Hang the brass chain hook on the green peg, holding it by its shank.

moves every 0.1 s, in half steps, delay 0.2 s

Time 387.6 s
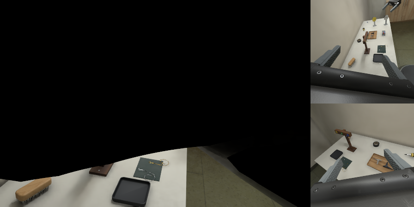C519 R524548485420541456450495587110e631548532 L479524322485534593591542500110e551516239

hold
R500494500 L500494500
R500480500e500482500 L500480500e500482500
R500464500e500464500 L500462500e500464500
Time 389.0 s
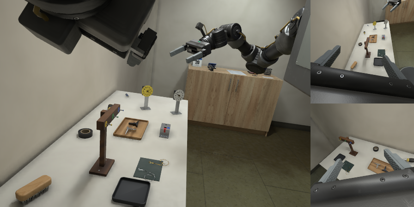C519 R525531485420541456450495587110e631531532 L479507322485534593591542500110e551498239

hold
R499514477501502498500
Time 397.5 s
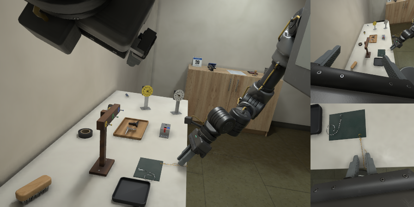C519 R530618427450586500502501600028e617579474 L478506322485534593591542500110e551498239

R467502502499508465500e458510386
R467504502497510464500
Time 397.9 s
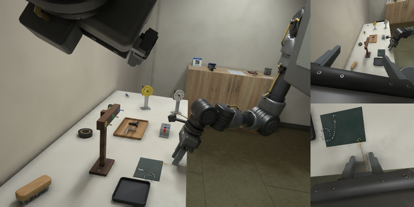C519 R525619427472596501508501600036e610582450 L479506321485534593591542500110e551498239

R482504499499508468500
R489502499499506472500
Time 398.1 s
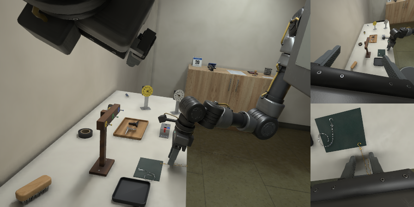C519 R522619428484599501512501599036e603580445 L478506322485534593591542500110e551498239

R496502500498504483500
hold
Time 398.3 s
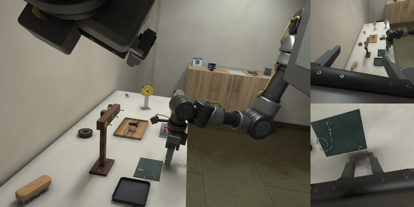C519 R521620427495600501514500599036e597578442 L479506322485534593591542500110e551498239

hold
hold
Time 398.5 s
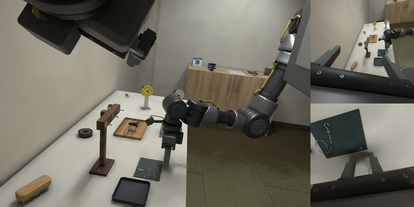C519 R520620427501600500516500599036e596578441 L478506321485534593591542500110e551498239

hold
R500502500501500498479
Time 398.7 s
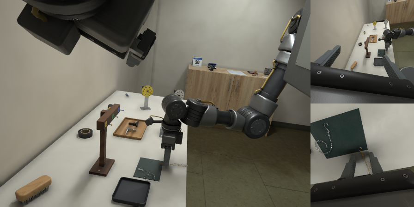C519 R520620427500600500516500599036e596578441 L479506321485534593591542500110e551498239

R500506500501502498500
R500510500
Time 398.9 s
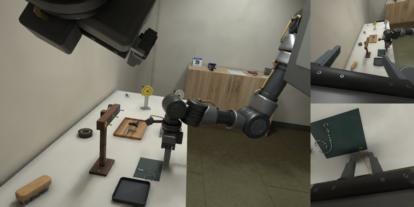C519 R520620427500600500516500599036e595578441 L479506321485534593591542500110e551498239

R499512502
R499510502
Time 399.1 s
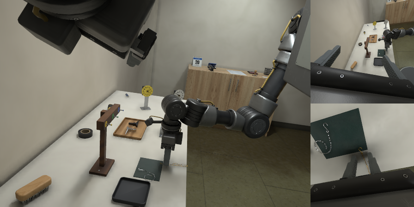C519 R520621427501600500517500599015e595578441 L478506321485534593591542500110e551498239

R500506500
R500504500
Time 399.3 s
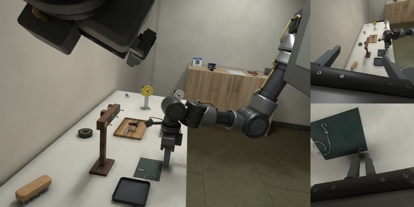C519 R520622428501600500517500599015e595578441 L479506321485534593591542500110e551498239

R497504501
hold
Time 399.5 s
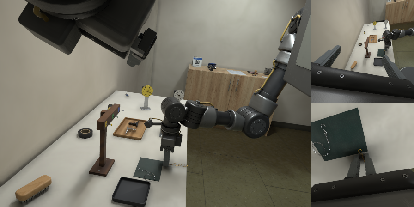C519 R520623427501600500517500599015e595578441 L479506322485534593591542500110e551498239

R500502500
hold
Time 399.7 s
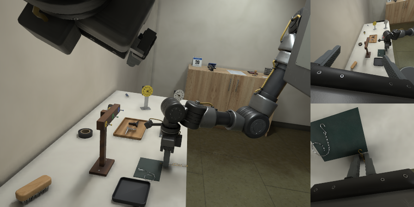C519 R520623428501600500517500599015e595577441 L479506321485534593591542500110e551498239

hold
hold
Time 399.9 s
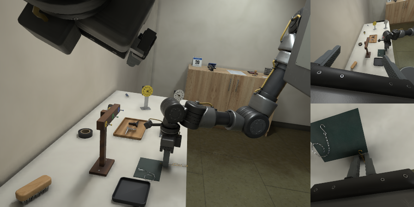C519 R520623428501600500517500599015e595578441 L479506322485534593591542500110e551498239

R500500500500500500497
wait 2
R500500500500500500497
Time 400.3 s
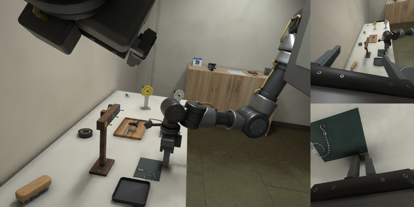C519 R520623428501600500517500599015e595578441 L479506322485534593591542500110e551498239

hold
R499500502500500500497
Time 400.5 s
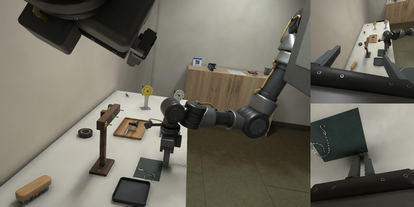C519 R520623427501600500517500599007e595577441 L479506322485534593591542500110e551498239

hold
hold
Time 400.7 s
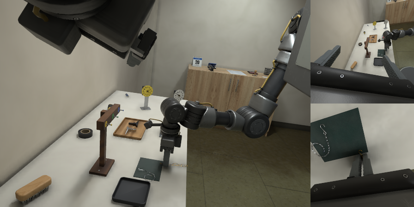C519 R520623427501600500517500599005e595577441 L479506322485534593591542500110e551498239

hold
hold
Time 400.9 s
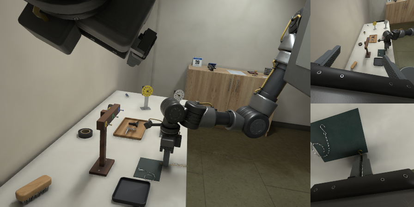C519 R520623428501600500517500599004e595577441 L479506321485534593591542500110e551498239

R500498500500500500508
R500494500501500503500
R500482500
R502470501501500507500
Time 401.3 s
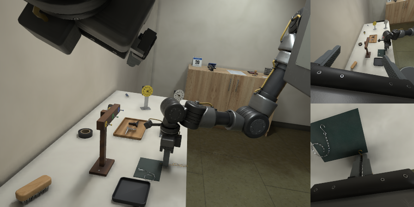C519 R519623428500600500517500599005e595578441 L479506321485534593591542500110e551498239

R500450500503500520500
R500436500505500532500
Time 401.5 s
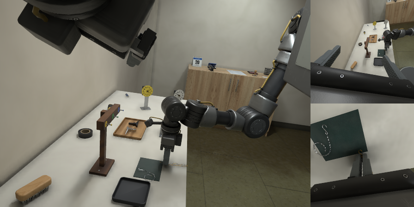C519 R519620428498600501517500599005e596578442 L478506322485534593591542500110e551498239

R500430500507500538500
R498430499507500538500
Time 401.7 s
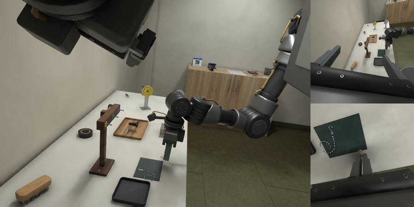C519 R519613428487599503517500599005e599579445 L478506321485533593591542500110e551498239

R494436499507498538500
R490440497506498540500
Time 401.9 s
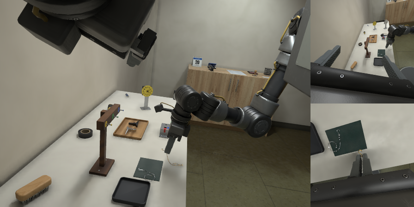C519 R519606428474596505517499599005e602580451 L479506321485533593591542500110e551498239

R489444496506498540500
R487448495506500540500
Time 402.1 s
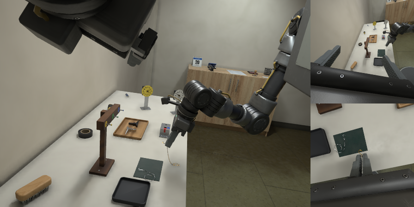C519 R518599427460591507516499599005e602579460 L479506321485533593591542500110e551498239

R481452494506500540500
R477456492504498539500
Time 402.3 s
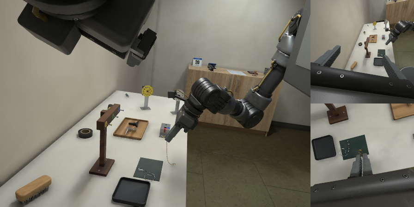C519 R517594426447585509517499599005e598575472 L479506321485533593591542500110e551498239

R473460487505498537500
R469464485505498537500
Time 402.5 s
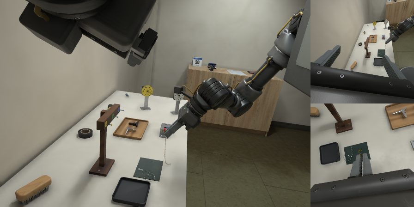C519 R515589426436576511516500599005e588567484 L479506322485534593591542500110e551498239

R464470487505500537500
R458474486505500537500
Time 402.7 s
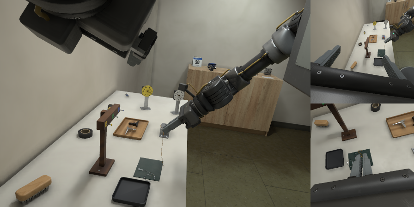C519 R512585424426566512516500599005e573552492 L479506322485534593591542500110e551498239

R451476482508500536500
R445476479508500536500
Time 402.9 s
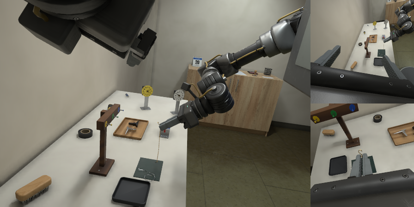C519 R508583423417555512515501599005e558537491 L478506322485534593591542500110e551498239

R438480475507500538500
R430482473507500541500
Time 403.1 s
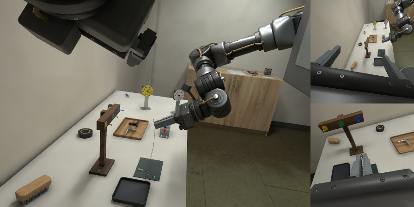C519 R503580420411544514515500599005e547527483 L478506322485534593591542500110e551498239

R423486469508500536500
R421490466506500531500
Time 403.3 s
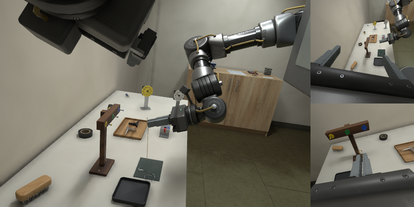C519 R496579418406530514515500599005e540519471 L479506322485534593591542500110e551498239

R429492468502500517500
R445496475
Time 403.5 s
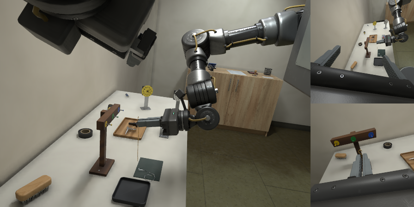C519 R487578414403518515515500599005e537515461 L478506321485534593591542500110e551498239

R470498488500500500500
hold
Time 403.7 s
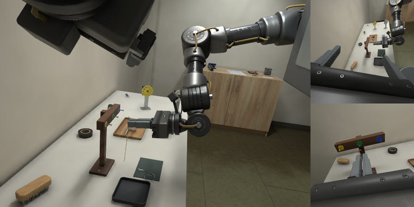C519 R481577411402515515515500599005e536514455 L478506321485534593591542500110e551498239

hold
hold
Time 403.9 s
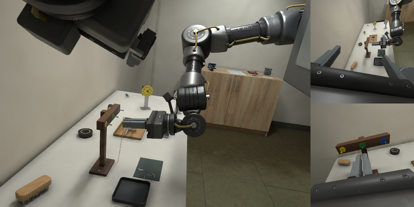C519 R480577411402515515515500599005e535513454 L478506321485534593591542500110e551498239

hold
hold
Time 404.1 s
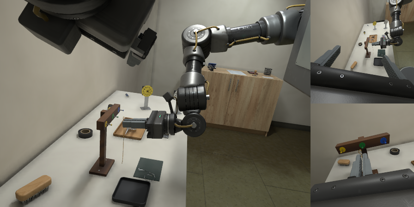C519 R480577411402515515515500599005e535513454 L479506322485534593591542500110e551498239

R500500500
hold
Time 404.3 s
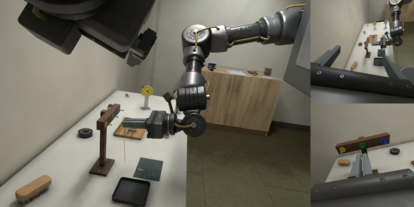C519 R480577411402515515515500599005e535513454 L479506321485534593591542500110e551498239

hold
hold
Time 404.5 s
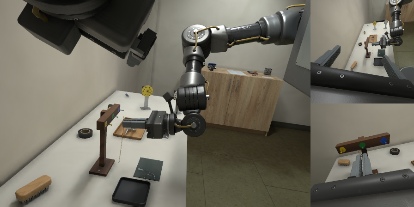C519 R480577411402515515515500599005e535513454 L479506321485534593591542500110e551498239

hold
hold
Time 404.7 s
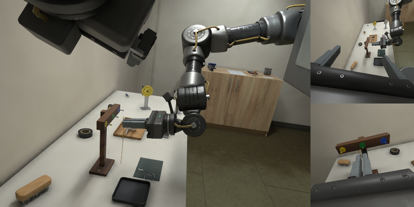C519 R480577411402516515515500599005e535513454 L479506321485534593591542500110e551498239

hold
hold
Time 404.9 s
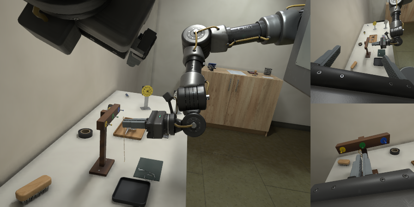C519 R480577411402516515515500599005e535513454 L479506321485534593591542500110e551498239

hold
hold
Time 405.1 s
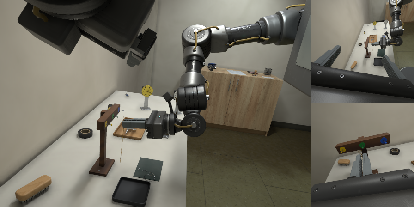C519 R480577411402516515515500599005e535513454 L479506321485534593591542500110e551498239

hold
hold
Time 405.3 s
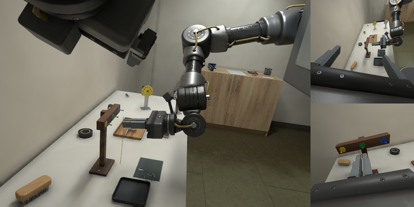C519 R480577411402516515515500599005e535513454 L479506322485534593591542500110e551498239

hold
hold
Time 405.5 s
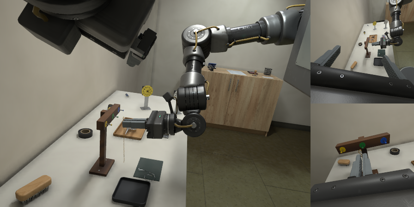C519 R480577411402516515515500599005e535513454 L479506321485534593591542500110e551498239

hold
hold
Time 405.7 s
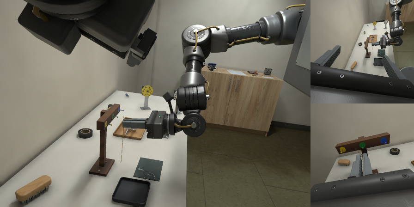C519 R480577411402516515515500599005e535513454 L479506322485534593591542500110e551498239

hold
hold
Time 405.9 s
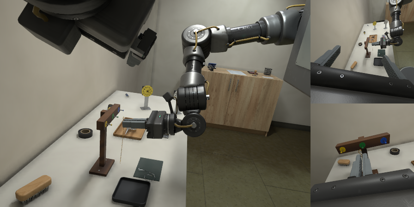C519 R480577411402516515515500599005e535513454 L479506322485534593591542500110e551498239

hold
hold
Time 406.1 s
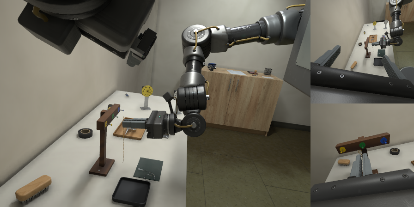C519 R480577411402516515515500599005e535513454 L479506321485534593591542500110e551498239

hold
hold
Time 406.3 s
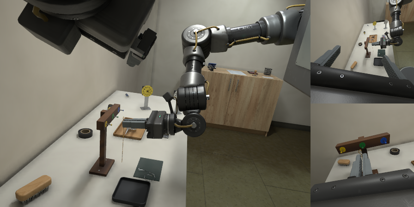C519 R480577411402516515515500599005e535513454 L479506321485534593591542500110e551498239

hold
R491500500
R480500498
R476500498
